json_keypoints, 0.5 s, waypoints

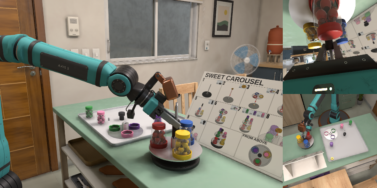R 689 -378 132, 70 -34 -63, 44 90 0, 23. Camera 328 -1010 400, 34 91 -23, 94 -35 0
{"arm": {"points": [604.5, -337.4, 206.7, 679.4, -397.4, 131.5, 698.1, -358.8, 131.6]}}

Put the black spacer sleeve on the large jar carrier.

{"arm": {"points": [604.8, -337.8, 205.8, 684.3, -387.7, 130.4, 693.2, -369.4, 130.4]}}
